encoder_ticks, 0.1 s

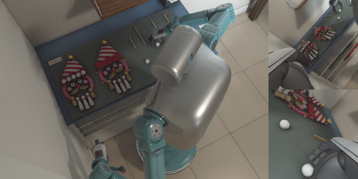R joints -10 72 -23 105 66 -24 -10, 354 -383 34, 0 0 -100, 87 49 0, 42, tips 15 19 124, 24 75 125, 7 75 125. L joints -41 34 78 140 102 -98 -37, 179 409 281, 0 0 -100, -77 64 0, 96, tips 15 12 123, 21 -106 124, 4 -106 125. Torso joints 367. Base. Camera -78 497 1553, 23 -32 -92, -84 -55 -2
1934,2870,1785,3246,2798,1779,1938,42,15,19,124,24,75,125,7,75,125,1584,2430,2932,3637,3207,929,1629,96,15,12,123,21,-106,124,4,-106,125,367,0,0,2048

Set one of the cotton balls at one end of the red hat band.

1940,2858,1777,3235,2798,1781,1926,41,15,18,124,24,75,125,7,75,125,1584,2430,2932,3637,3206,929,1629,96,15,12,123,21,-106,124,4,-106,125,367,0,0,2048
